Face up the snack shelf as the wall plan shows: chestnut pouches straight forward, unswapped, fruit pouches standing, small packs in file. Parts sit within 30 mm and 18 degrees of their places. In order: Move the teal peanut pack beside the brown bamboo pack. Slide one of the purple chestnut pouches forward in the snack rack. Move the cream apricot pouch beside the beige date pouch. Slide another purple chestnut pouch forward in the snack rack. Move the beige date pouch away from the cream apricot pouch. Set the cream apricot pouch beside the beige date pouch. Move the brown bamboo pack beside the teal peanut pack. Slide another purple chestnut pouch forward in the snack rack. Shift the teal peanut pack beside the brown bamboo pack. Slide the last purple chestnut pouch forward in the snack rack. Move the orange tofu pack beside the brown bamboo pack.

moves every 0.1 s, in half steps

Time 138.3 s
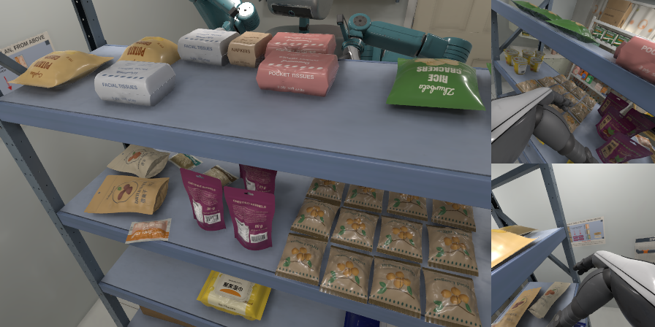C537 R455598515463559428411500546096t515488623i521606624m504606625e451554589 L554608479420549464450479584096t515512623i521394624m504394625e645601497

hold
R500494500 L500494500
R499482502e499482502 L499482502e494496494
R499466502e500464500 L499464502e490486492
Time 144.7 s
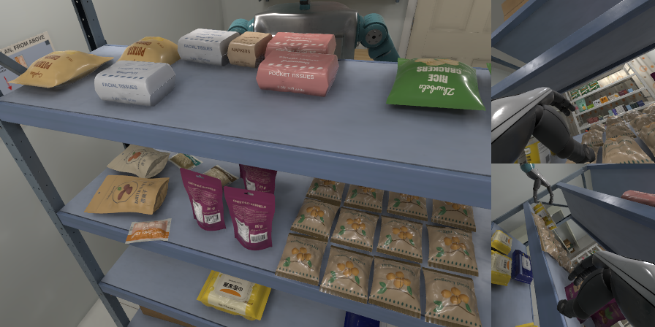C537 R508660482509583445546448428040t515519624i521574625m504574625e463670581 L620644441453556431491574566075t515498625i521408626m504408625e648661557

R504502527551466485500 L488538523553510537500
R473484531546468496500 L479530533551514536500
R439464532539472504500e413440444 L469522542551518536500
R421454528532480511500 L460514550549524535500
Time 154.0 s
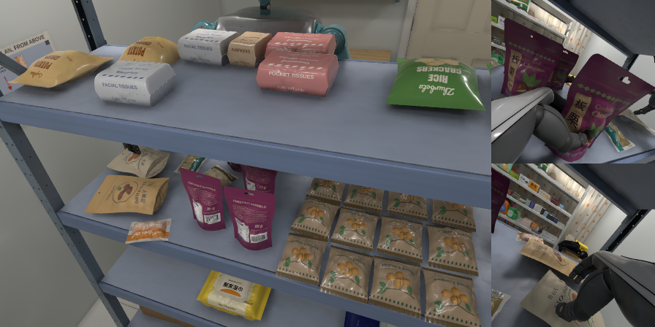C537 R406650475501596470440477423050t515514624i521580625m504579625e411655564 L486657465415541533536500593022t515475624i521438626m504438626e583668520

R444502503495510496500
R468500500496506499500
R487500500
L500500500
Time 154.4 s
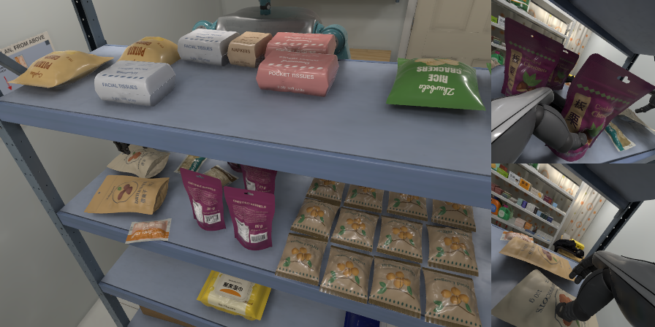C537 R400650475501595468437476426050t515514624i521580625m504579625e410655566 L486658465415541533536500593022t515475624i521438626m504438626e583668520

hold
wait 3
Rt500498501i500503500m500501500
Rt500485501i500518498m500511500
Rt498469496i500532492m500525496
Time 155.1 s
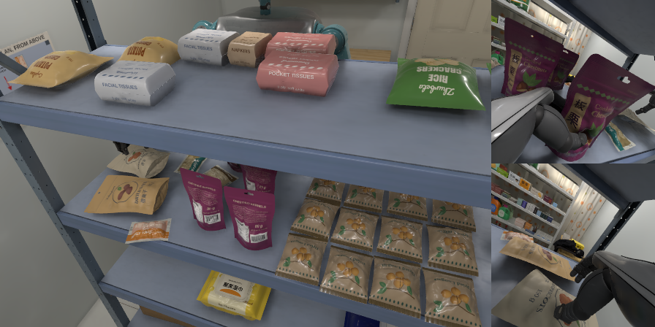C537 R400650475501595468437476426068t515505625i521591625m504586625e410655566 L486658465415541533536500593022t515475624i521438626m504438626e583668520

Rt499460487i500540485m500540488
Rt499467485m500537485
Rt500479485i500519488
Rt501491491i500508494m500512492
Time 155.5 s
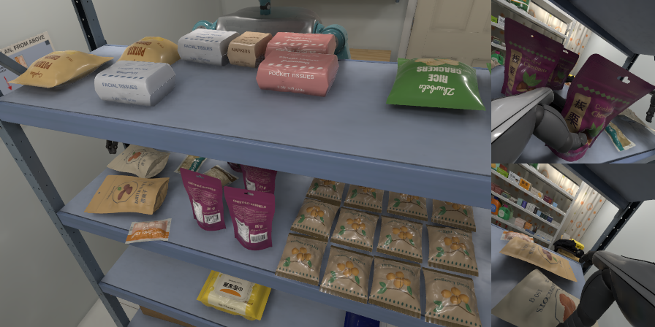C537 R400650475501595468437476426096t514467611i521626610m504625612e410655566 L486658465415541533536500593022t515475624i521438626m504438626e583668520

Ri500504497m500505497
hold
R502508501e496498507 Lt500500501i500498500m500499500
R501518503503498499500 Lt500506500i500490500m500491500
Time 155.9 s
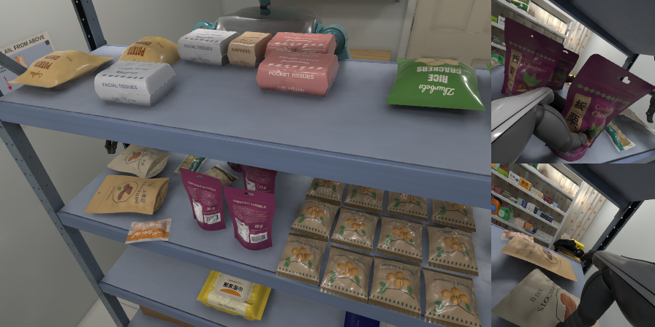C537 R401651475501595469437476426096t515464606i521630607m504630608e409655566 L486658465415541533536500593024t515476625i521436626m504437626e583668520

R503532505505498497500 Lt500511500i500483500m500484500
R502546507506496494500 Lt500512500i500483500m500484500
R501554504509494492500 Lt500508500m500488500
R497556501514494490500
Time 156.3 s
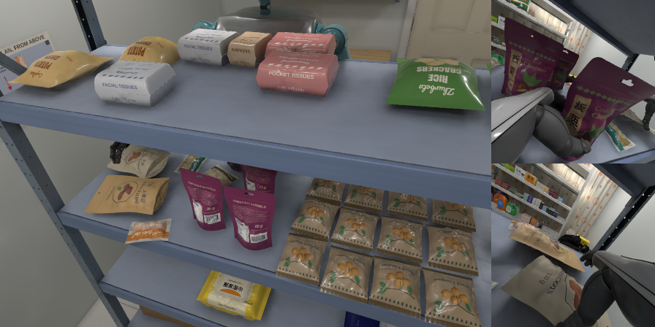C537 R401659476506596473438482423096t515464606i521630607m504630608e410656570 L486658465415541533536500593053t515487625i521419626m504420626e583668520

R497552497515496488500
R496546494515496488500m501499501
R496534494514496490500t500505506i500494506m501493506 L503500499
R497524495511498491500t500512510i500488510m500488510 L507500498
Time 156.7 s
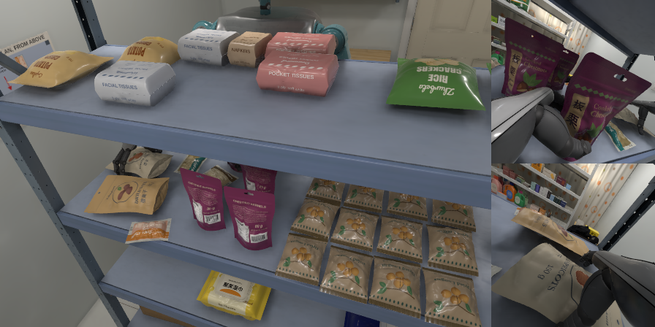C537 R400669476515598485440497420096t515467610i521627610m504626612e410656568 L486658465415541533536500593056t515488625i521418626m504417626e583668520

R499514497508498494500i500487510m500487510 L517498493
R501506498t500510506i500486509m500487508 L527496488
R502508501i500487508m500485509 L539492484499500497500
R503508499t500505502i500488506m500483508 L547488480499500496500
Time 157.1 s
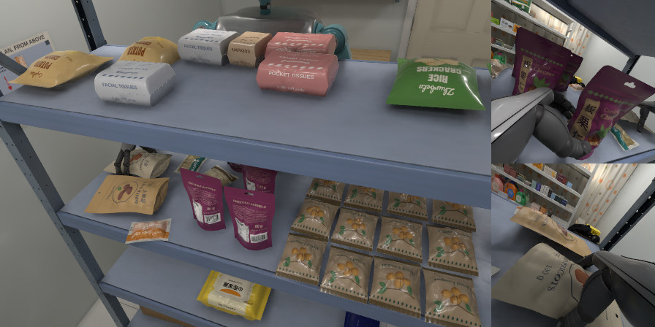C537 R400669475515598486440497420096t515478617i521610622m504621620e410655567 L493656463415542532535500593056t515488625i521418626m504417626e587667519

R504508501t500504502i500487504m500482506 L554482476497500495500
R506508502t500505503i500488502m500480505 L561478470497502495500
R505508504t500507504 L565482456499506496500t500506500i500495500m500495500
R503508503t500508504i500494500m499485503 L566492440502510501500t500510500i500490500m500490500e528472465
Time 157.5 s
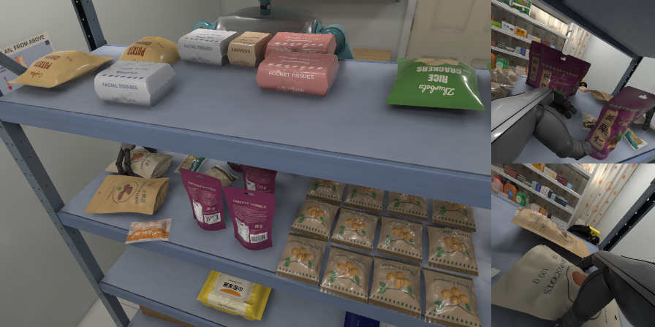C537 R400668475515598485441497420096t515484621i521597625m505611623e410655567 L506653455417545534538500593062t515491625i521415626m504415626e596662515

R501508503t500508504m499487503 L567504425503512505500t500509500e513476462
R502508501t500510503 L566512416504514508500e498476455
R501506503t500511502i500498501m499489502 L564514414506516508500e485470442
R503506503t501507501 L561514413506518508500
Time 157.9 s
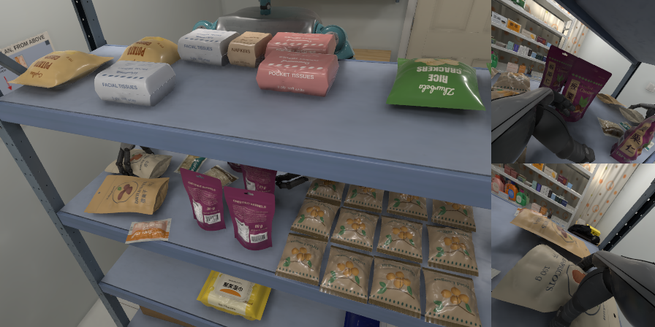C537 R400667475516598486441498419093t514493624i521596625m505606624e410655566 L520655439419539545548499588076t515498625i521408626m504408626e596656505

R501506503t501505501m499491502 L544508413503516505500
R502504501m499492501 L516500413498512499500
L487488418496508492500
L464480425492506487500
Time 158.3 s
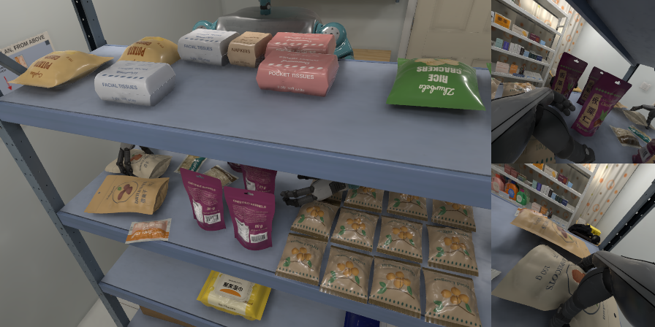C537 R400667475516598487441499419089t515494624i521595625m505602624e409654566 L523654423423539551555500583076t515499625i521408626m504408626e587645488

R501504503m500493501 L457478439492504487500
Rt500498500 L466482455493500489500
Rt500495499 L481490475
Rt500502500m499498501 L493498489497500497500
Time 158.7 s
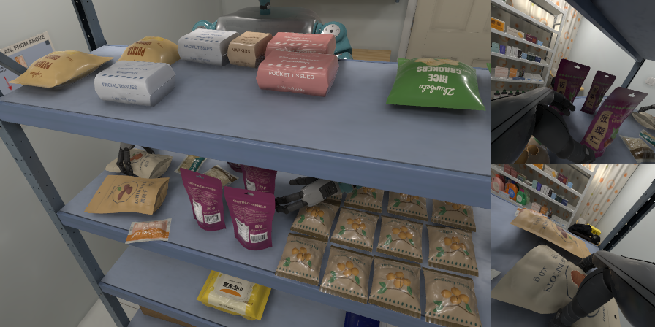C537 R400667475516598487441499419090t515492624i521595626m505599625e409654566 L516651413427546551557500582076t515499625i521408626m504408626e578634479

Rt500508502i500496501m499497501
Rt500511502i500494501m499496501 L500500500
hold
hold
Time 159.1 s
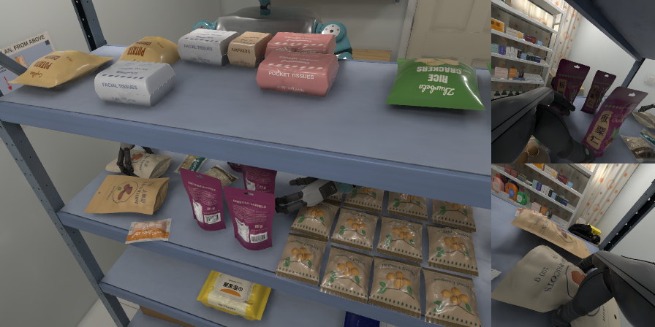C537 R400667475516598487441499419079t516501626i521591626m505600625e409654566 L516651413428547551557500582076t515499625i521408626m504408626e577634478

hold
hold
hold
Rt500502500
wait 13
R501502503
R502496501504498499500
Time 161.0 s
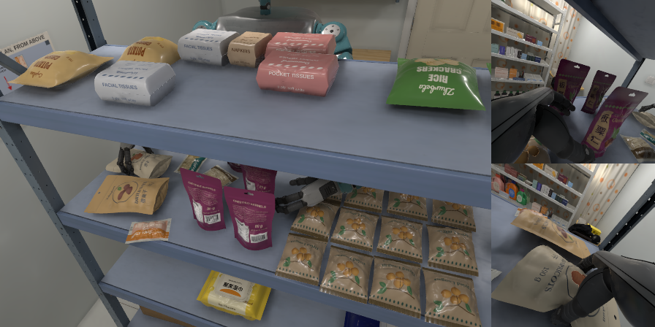C537 R400667475516598487441499419077t516503626i521591626m504599625e409654566 L516651413428547550557500582076t515499625i521408626m504408626e577634478

R504486495506494506500m500496500
R504476489508486513500t500502500i500497500m500497500
R508472484510478520500
R511470478515472526500t500503500i500497500m500498500
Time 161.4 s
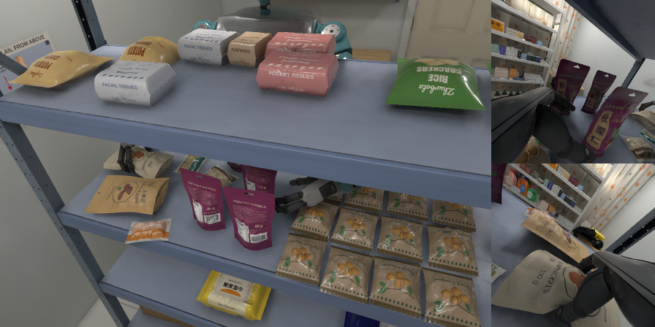C537 R401663473509599494449499414075t516503626i521589626m504596625e407651561 L516651413428547550557500582076t515499625i521408626m504408626e577634478

R515470475516468528500
R517470474515466530500t500503500i500497500m500498500
R521472473512466534500t500503500m500498500
R526472473508466534500t500503500
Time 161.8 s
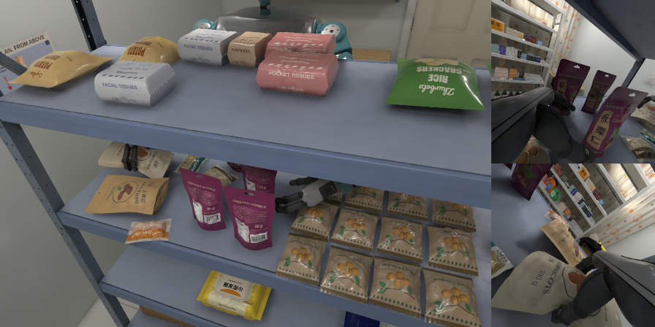C537 R404656468483598504474500404072t516504626i521588626m504594625e406644552 L516651413428547550557500582076t515499625i521408626m504408626e577634478

R528472472506466534500t500504500i500497500m500498500
R530472472506466534500m500498500
R532474473504466533500i500496500m500498500
R535474472500466532500t500503500m500498500
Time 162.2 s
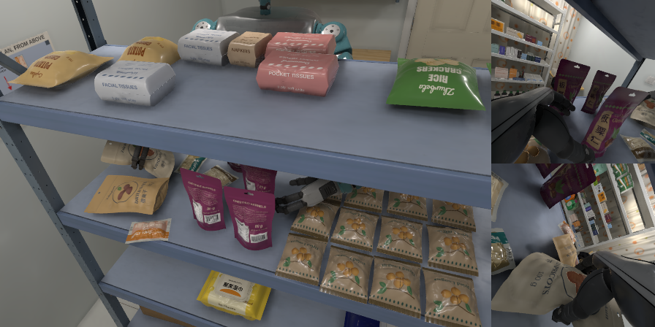C537 R409651463461592501495499400069t516506626i521587626m504592625e406639546 L516651413428547550557500582076t515499625i521408626m504408626e577634478

R537476472497466533500t500504500i500496500m500498500
R537478472497464535500m500498500
R539478473496464532500i500496500m500498500
R539478473492464531500m500498500
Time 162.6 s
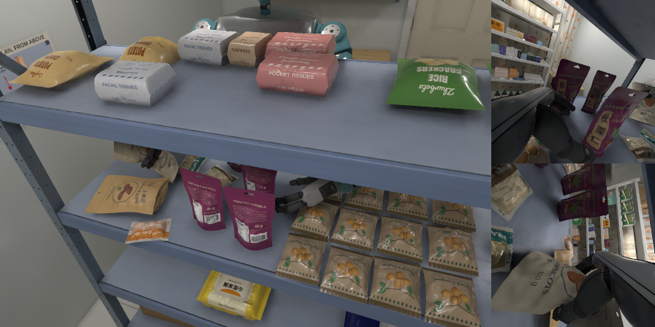C537 R417645455440578485524499403066t516507626i521585626m504590625e407636543 L516651413428547550557500582076t515499625i521408626m504408626e577634478

R539480473490464530500t499501500i500498500
R539482473488464530500t499499499
R540484473486464529500t499498499i500500499m500500499
R540486473485464527500
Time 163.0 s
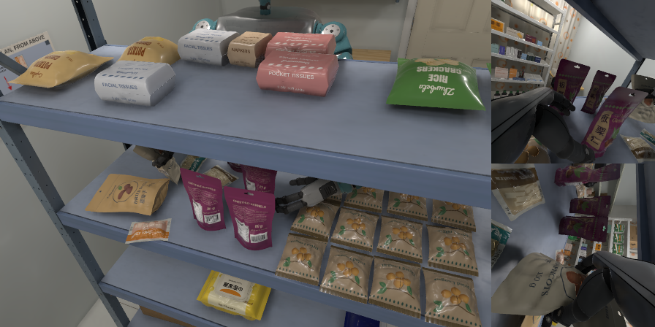C537 R425641449431561461549499413068t515504625i521586625m504590625e407636542 L516651413428547550557500582076t515499625i521408626m504408626e577634478

R540490473483462526500i500499500m500499500
R540492473481462525500
R540498473480462523500
R540502473479462520500t500501500
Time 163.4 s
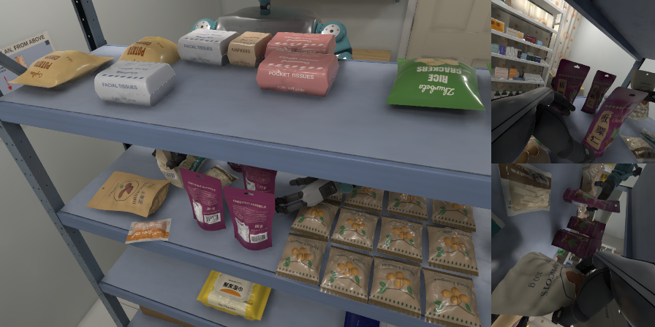C537 R434639442436542436571499429069t515504625i521586626m504589625e406636544 L516651413428547550557500582076t515499625i521408626m504408626e577634478

R539506473479460518500
R539510473480460516500
R535514472481458513500
R536518474482456509500t500501500i500499500
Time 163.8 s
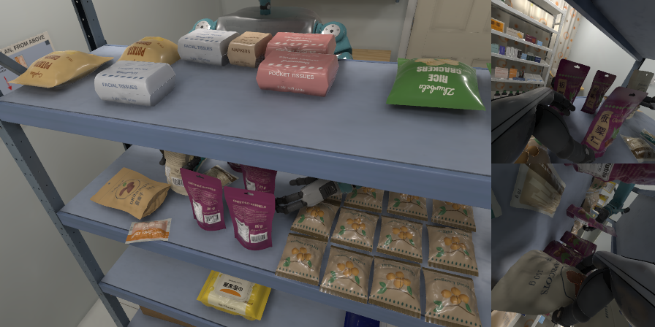C537 R443641435455525414588499453069t516504624i521586626m504589625e404637546 L516651413428547550557500582076t515499625i521408626m504408626e577634478

R534520475483454507500
R531522477485456506500
R524522478489464503500
R518522485493474502500
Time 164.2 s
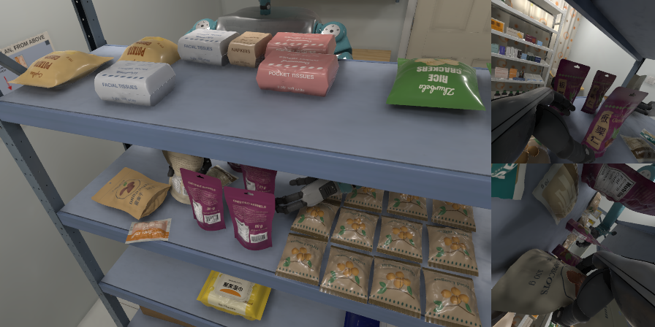C537 R450645430480515403598499480069t516503624i521586626m504589625e402632545 L516651413428547550557500582076t515499625i521408626m504408626e577634478

R511522493496484501500
R505520497
R500516500500498500500
R500510500
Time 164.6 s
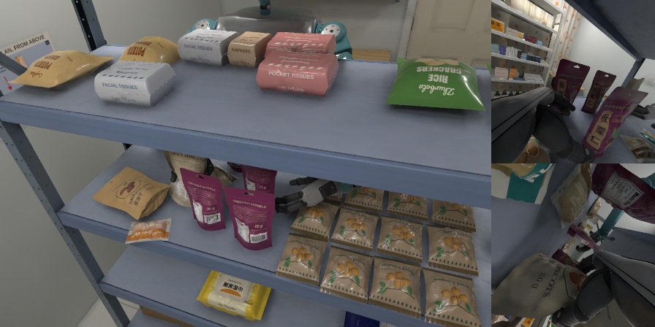C537 R451649430485514402599499485069t515503624i521586626m504589625e403631544 L516651413428547550557500582076t515499625i521408626m504408626e577634478

hold
hold
hold
hold
hold
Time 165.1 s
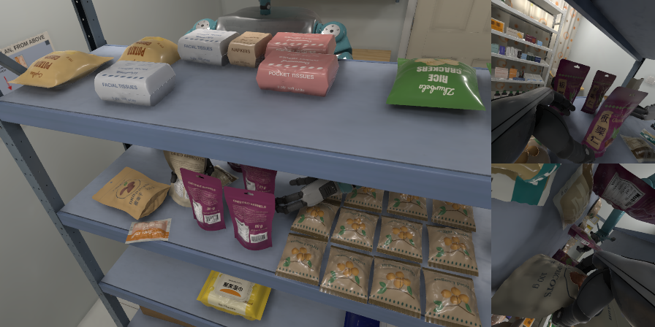C537 R451649430485514402599499485069t515503624i521586626m504589625e403631544 L516651413428547550557500582076t515499625i521408626m504408626e577634478

Rt500501500 L494504504502498501500
Rt500491499i500509498m500509498 L487510513501496503500
Rt500475494i500527492m500524493 L478516522503492505500
Rt500466486i500537486m500533488 L470520532504490506500
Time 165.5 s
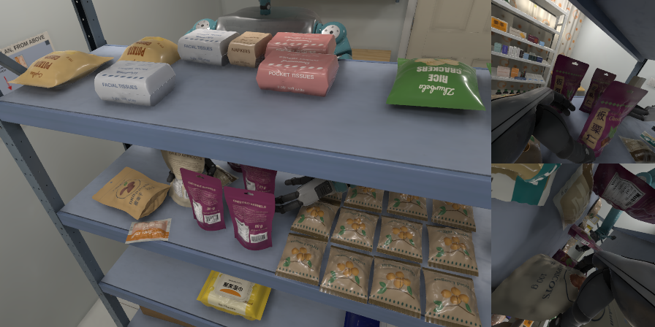C537 R451649430485514402599499485091t514492623i521597623m504599623e403631544 L514653416425545549555500584076t515499625i521408626m504408626e579639481

Rt499471483i500533484m500530486 L463520536504492506500
L459518535503494505500t500498500i500501500m500502500
Rt501495494m500509494 L458514530503496505500t500493500i500507500m500508500
Rt502499498 L460510525t500489500i500511500m500512500
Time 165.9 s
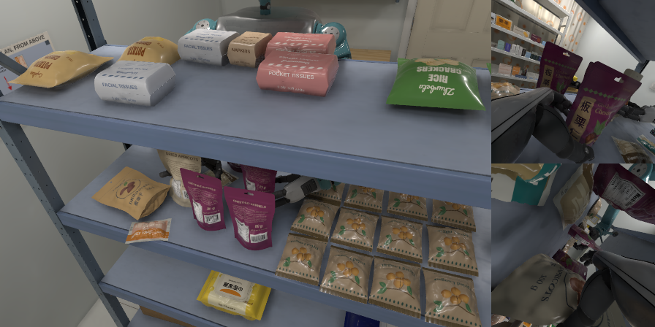C537 R451649430485514402599499485096t514464607i521629608m504630609e403631544 L504656423421541546550500586067t515494625i521412626m504413626e579648488

Rm500501499 L471506518t500490500i500510500m500512500
L479504512t500490500i500511500m500512500
L489502507t500490500i500510500m500506500
Li500506500m500505500
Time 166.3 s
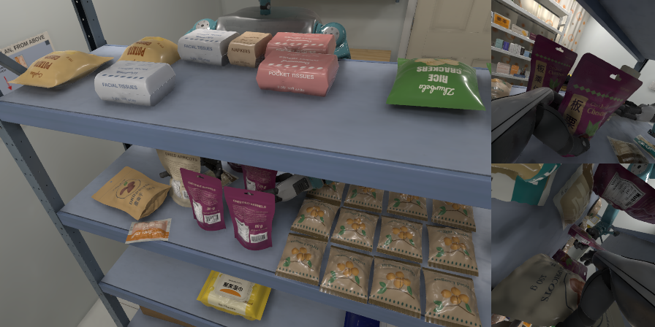C537 R451649430485514402599499485096t516464606i521630607m504630608e403631544 L500657425421541546550500586044t515483625i521424626m504425626e577650490

L499500502t500497500i500503500
Li500503499
Lt500495499i500506499m500504499
R501500504 Lt500494499i500506499
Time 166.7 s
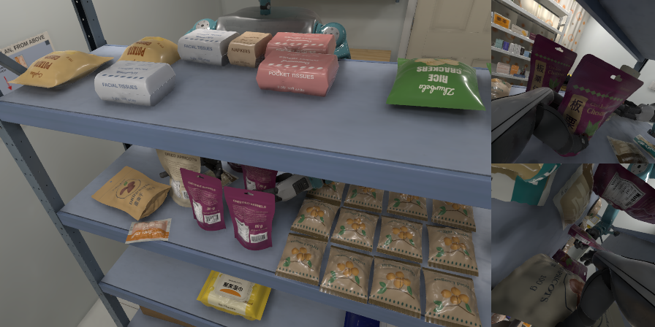C537 R451649430485514402599499485096t516464606i521630607m504630608e403631544 L500657426421541546550500586034t515478624i521431625m504428625e577650490

R504498518502500501500
R505494535504500501500 Lt500498500m500502500
R503492554504502499500 L500500500
R495492566507506498500 Li500501500m500502500
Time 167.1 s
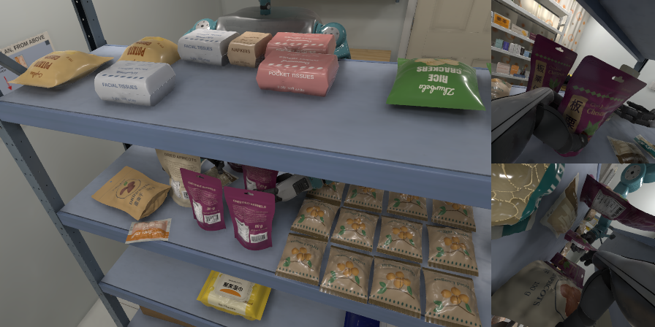C537 R451648438484517403599500483096t516464606i521630607m504630608e400632549 L500657425421541546550500586031t515477624i521433625m504430625e577650490

R477492570509512497500
R456494570512520496500 Lt500499500
R434500566515526492500
R422502563518532491500
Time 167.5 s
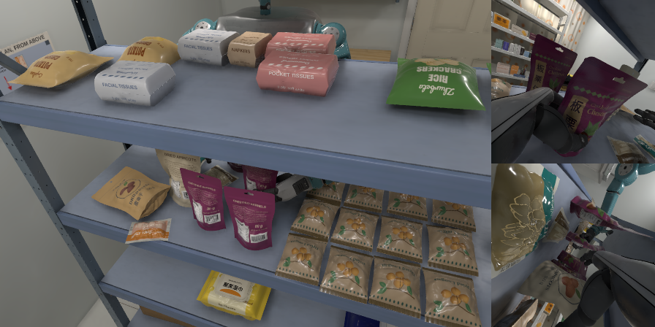C537 R440648453470527409595498468096t516464606i521630607m504630608e394634562 L500657425421541546550500586031t515477624i521433625m504430625e577650490

R417504561517534493500 Lt500499500
R415504560517534493500
R417502561517534493500
R422500558520536492500 Lt500499500
